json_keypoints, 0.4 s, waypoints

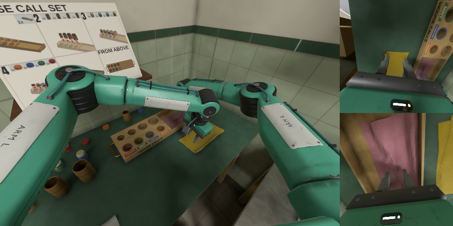R 776 -184 852, 0 1 -100, -86 -52 -1, 36. L 499 -160 960, 14 10 -98, 84 51 17, 40. Base. Head -8 40. Camera 141 -13 1414, 76 -11 -65, -14 -99 0
{"right": {"points": [775.5, -185.2, 972.0, 799.8, -170.0, 852.2, 752.1, -198.7, 851.8]}, "left": {"points": [481.4, -171.8, 1077.9, 524.0, -145.0, 964.9, 473.4, -175.6, 954.5]}, "base": [0.0, 0.0, 0.000], "head": [-0.139, 0.698]}

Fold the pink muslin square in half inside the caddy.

{"right": {"points": [774.7, -186.8, 971.4, 799.0, -171.6, 851.6, 751.3, -200.3, 851.2]}, "left": {"points": [481.5, -171.8, 1077.7, 524.1, -145.0, 964.6, 473.4, -175.6, 954.3]}}
